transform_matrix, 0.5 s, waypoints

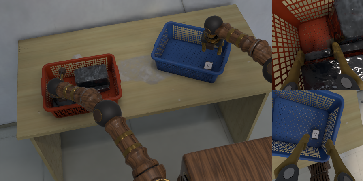R 669 -144 147, 27 -19 -94, -55 -84 1, 51. L 667 529 28, 51 0 -86, 1 -100 0, 84. Camera -302 338 1239, 60 -8 -80, -19 -98 -4
right matrix: 0.792 -0.547 0.270 0.669 -0.514 -0.837 -0.186 -0.144 0.328 0.009 -0.945 0.147; gripper: 0.051
left matrix: 0.861 0.005 0.508 0.667 0.006 -1.000 0.000 0.529 0.508 0.003 -0.861 0.028; gripper: 0.084

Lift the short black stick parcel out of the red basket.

right matrix: 0.792 -0.547 0.270 0.669 -0.515 -0.837 -0.187 -0.144 0.328 0.009 -0.945 0.147
left matrix: 0.859 0.004 0.512 0.668 0.004 -1.000 0.001 0.530 0.512 0.001 -0.859 0.027; gripper: 0.073
